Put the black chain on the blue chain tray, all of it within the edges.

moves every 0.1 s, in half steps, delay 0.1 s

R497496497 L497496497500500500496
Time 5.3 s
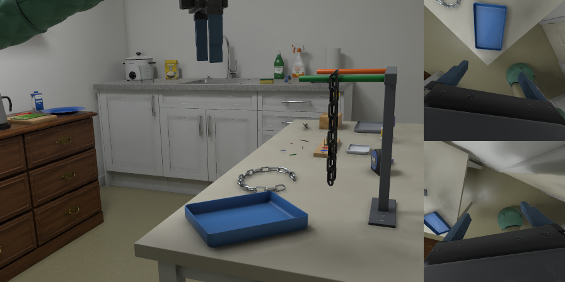C513 R589498322500600500520500402110e539458205 L496507434500600500521500402110e377494440

L504496496501496499500
L516498496504492496490
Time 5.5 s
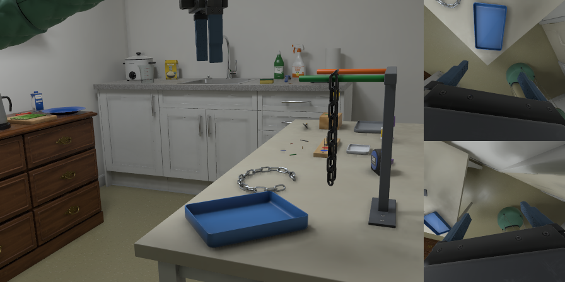C513 R589498322500600500520500402110e539458205 L496507434500600500521500402110e377494440

L534500493507482490500e524482499
R499498496 L551502490512474486494e531486501
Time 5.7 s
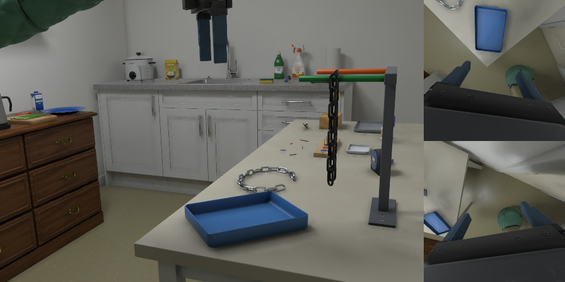C513 R589498322500600500520500402110e539458205 L499507434502600502525502403100e378493440

L563504491515468481500e538482500
L567504492515466481493e541484500
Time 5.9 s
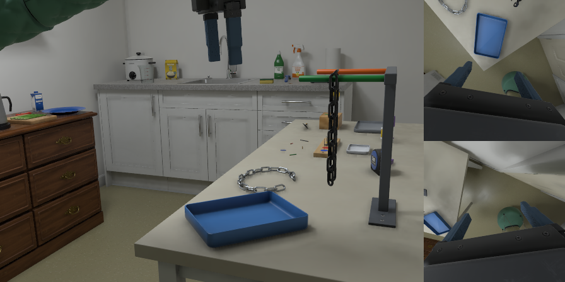C513 R589498321500600500520500402110e539458205 L505508433507599507535504406094e380492440

L562504493515466481500e544476497
L564504492515466481494
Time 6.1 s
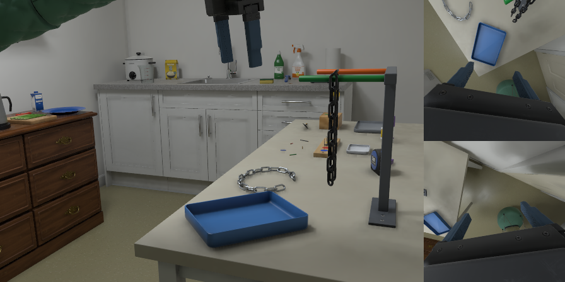C513 R589498322500600500520500402110e539459205 L514509433513598515550507413087e386489440

L563502491515468481500
L561500492515468481493
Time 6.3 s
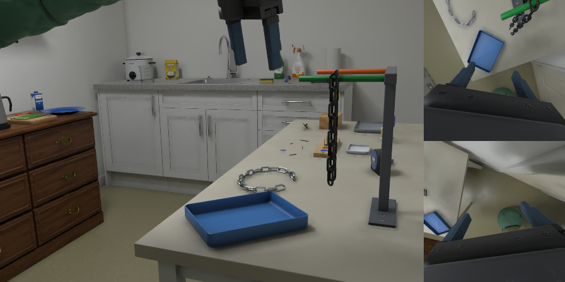C513 R589498322500600500520500402110e539459205 L519509432516597520558507419081e387487440

L564502492515466481500
L562502493515466481494
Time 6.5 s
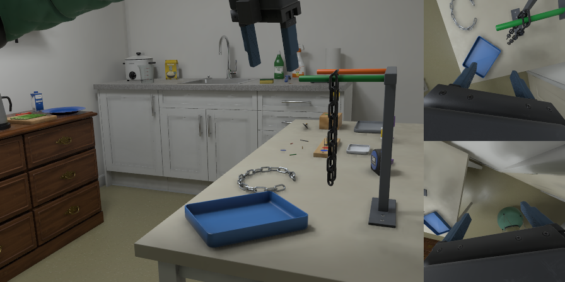C513 R589498321500600500520500402110e539458205 L526510432520594528568507427074e392484439

L562502493516466482500
L562500493516466482494
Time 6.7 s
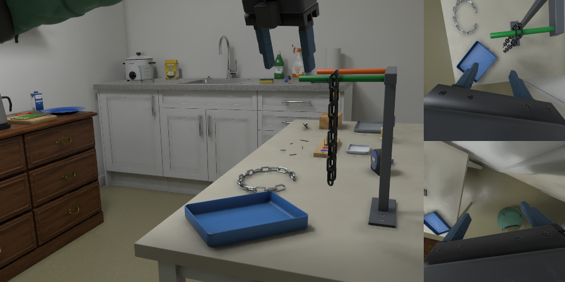C513 R589498321500600500520500402110e539458205 L533511431522591535577506436068e397481438

L558500492513470482500e570478487
L553500492513470482500
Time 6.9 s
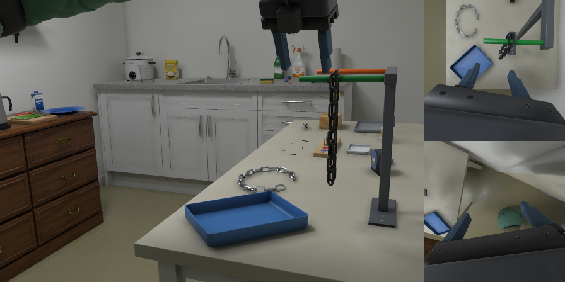C513 R589498322500600500520500402110e539458205 L540511431522587543584505446062e403477437

R496496498 L543500493512476486500
L528498495507484490500
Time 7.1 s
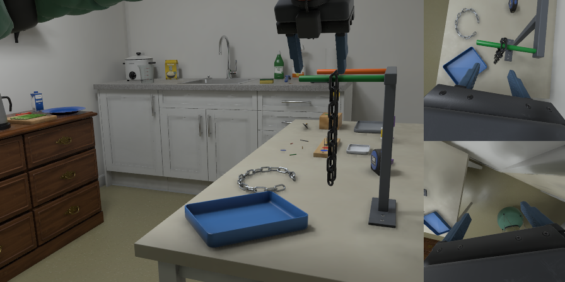C513 R589498322500600500520500402110e539458205 L545512430523584549590502456062e409475436

L513498496504492493500
hold
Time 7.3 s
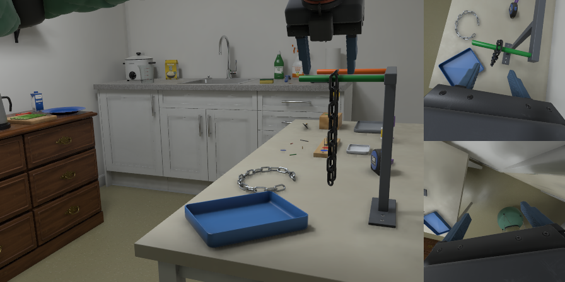C513 R589498322500600500520500402110e539458205 L548512430522582552592500460062e412474435

hold
hold
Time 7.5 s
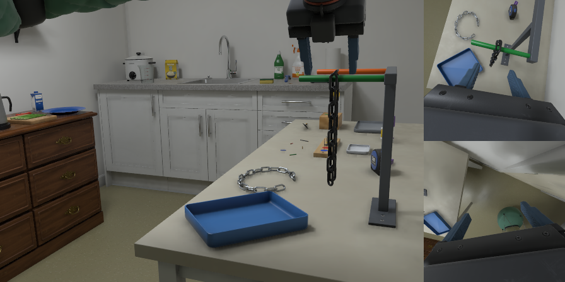C513 R589498322500600500520500402110e539458205 L548512430523582553592500461062e413474435

hold
R499498496
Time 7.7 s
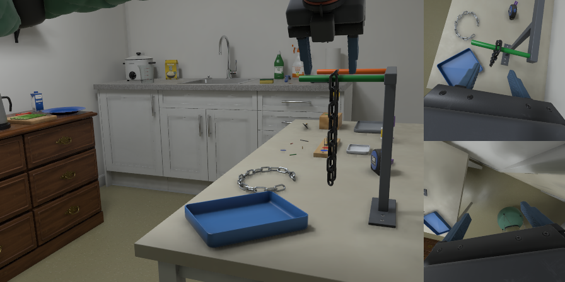C513 R589498322500600500520500402110e539458205 L548512430523582553592500461062e413474435

L497494497
L496492496
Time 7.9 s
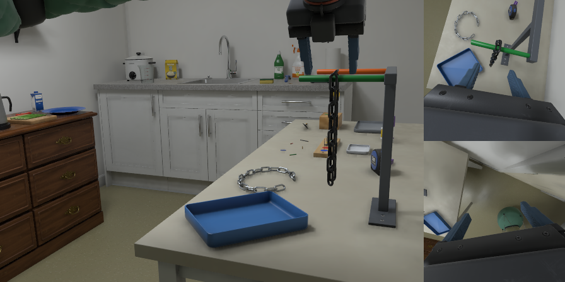C513 R589498321500600500520500402110e539458205 L548512430523582553592500460062e413474435

hold
L497494497
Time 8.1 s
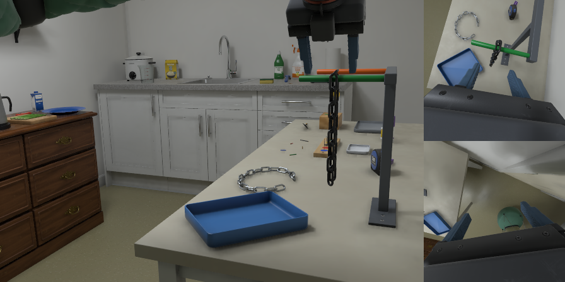C513 R589498322500600500520500402110e539458205 L548512430523582553592500460062e413474435

hold
hold
L501506504501500501497
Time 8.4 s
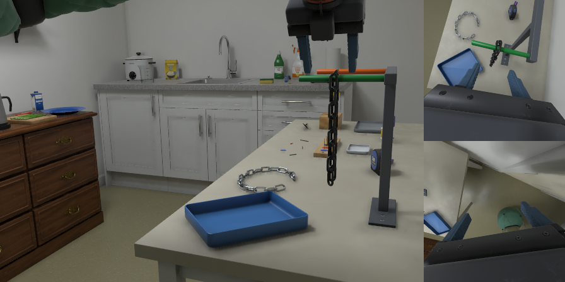C513 R589498322500600500520500402110e539458205 L548512430523582553592500460062e413474435

L505518511501500501494
L508532520
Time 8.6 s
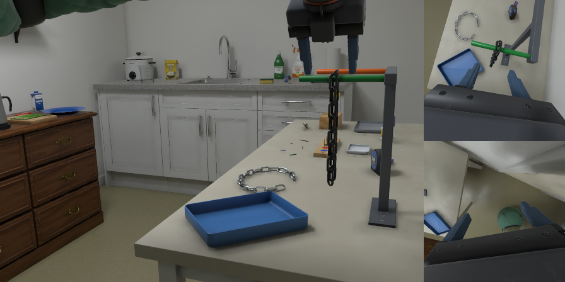C513 R589498321500600500520500402110e539458205 L549514431522582553592500461058e414474435

L509540527500500500494
L510546531
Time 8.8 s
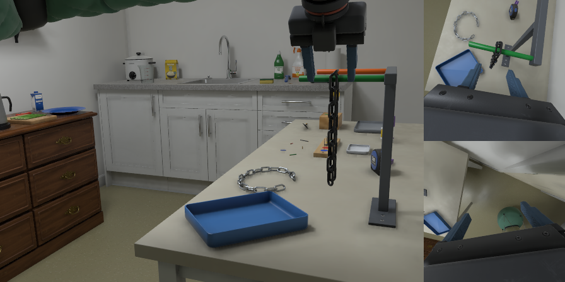C513 R589498321500600500520500402110e539458205 L550518434522582553592501461052e414476435

L512544530
L510542529
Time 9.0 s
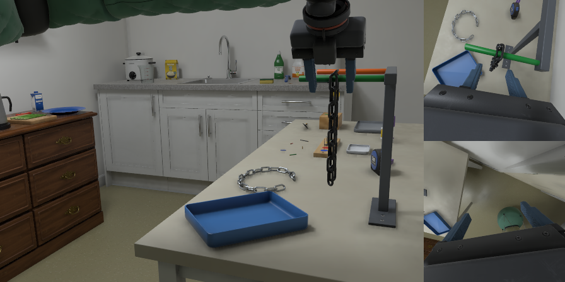C513 R589498322500600500520500402110e539458205 L551522437522582553592501461052e414477436

L508534523500500500497
L505524514
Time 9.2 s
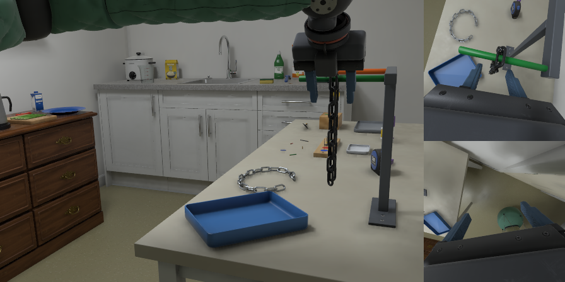C513 R589498322500600500520500402110e539458205 L552528441522582553592501461049e415480436

L501512507
L500504503
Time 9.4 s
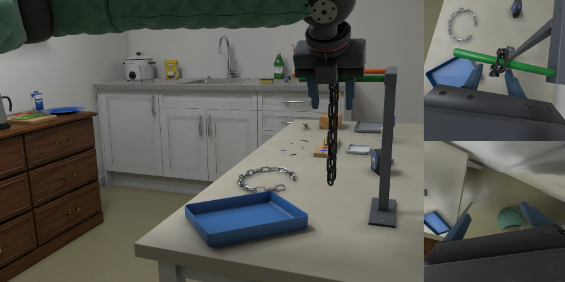C513 R589498322500600500520500402110e539458205 L553529442522582553592501461049e415480436

hold
hold
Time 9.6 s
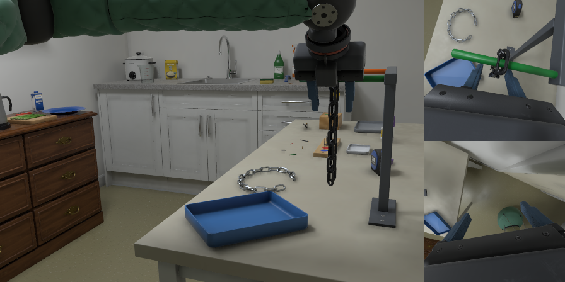C513 R589498321500600500520500402110e539458205 L553530442522582553592501461049e415481436

L497494497500498500460
L497496497500498500460
L499496496500500500460
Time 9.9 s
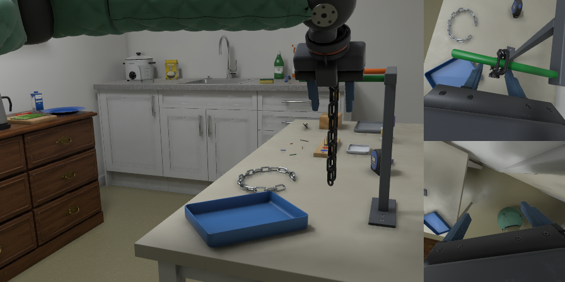C513 R589498321500600500520500402110e539458205 L553530442522582553592501461049e416480436

L499496499500500500460
L499494499500500500476
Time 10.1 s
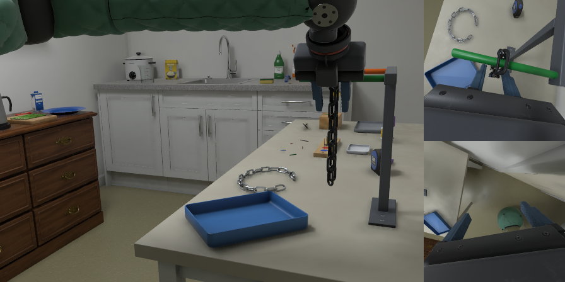C513 R589498321500600500520500402110e539458205 L553530442522582553592501461024e416481436

hold
hold
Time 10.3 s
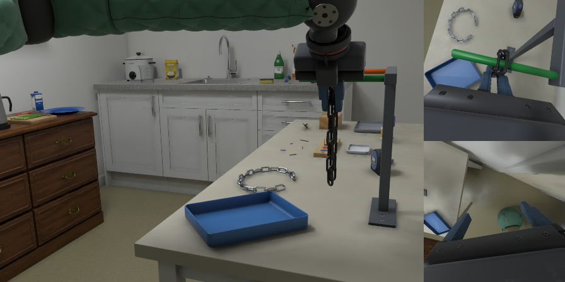C513 R589498322500600500520500402110e539458205 L553530442521582553592501461013e416481436

hold
hold
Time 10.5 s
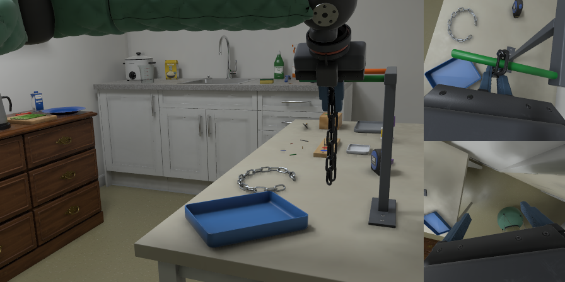C513 R589498322500600500520500402110e539458205 L553530442522582553592501461012e416481436

hold
hold
hold
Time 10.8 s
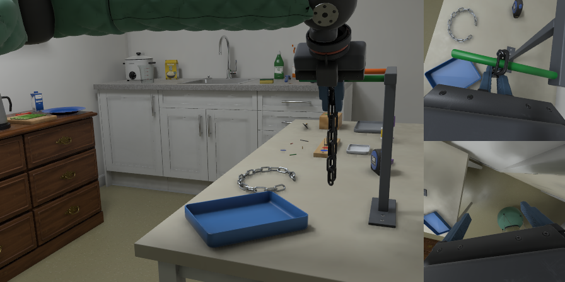C513 R589498322500600500520500402110e539458205 L553530442522582553592501461012e416481436

L496492493500502497500
L493488490
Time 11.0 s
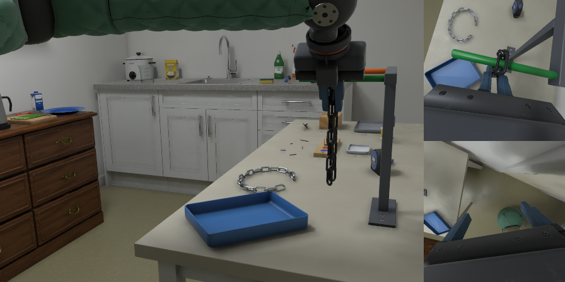C513 R589498322500600500520500402110e539458205 L553530442522582553592501461012e415481436

L490480487
L489470483
